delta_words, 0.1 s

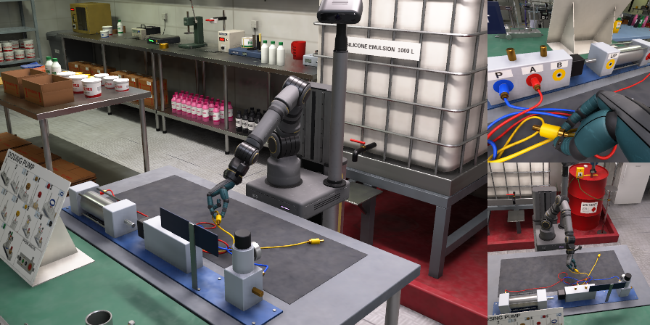R -91 735 1536, 8 81 -58, -98 16 8, 3, tips 13 28 104, 13 50 106, 6 38 54. Base. Camera 1696, -1 34 94, 100 2 0

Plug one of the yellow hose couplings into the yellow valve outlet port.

R left 25 up 2 away 3 tipnear 2 cw 13 tipleft 3 close 3t501506498i501494498m500500500 B500500500
